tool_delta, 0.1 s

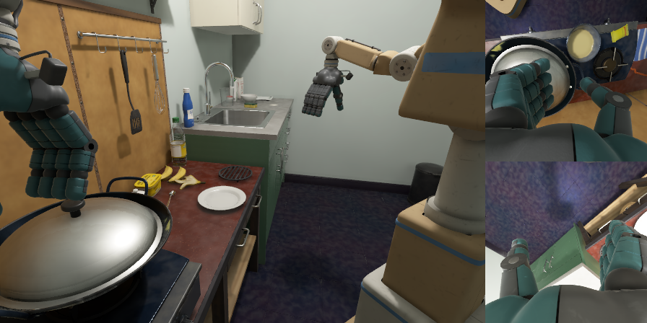R 387 231 1239, 0 100 0, -86 0 -52, 156, tips 0 -96 181, 43 93 184, 14 93 184, -14 93 184, -43 93 184. L -296 172 319, 6 98 -18, -34 -15 -93, 58, tips 0 43 180, 43 -41 183, 14 -41 183, -14 -41 183, -43 -41 183. Camera 1317, 0 37 93, 100 0 0

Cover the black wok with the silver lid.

R500500500500500500500 L502504499499501500501t500500500m500500500r500499500
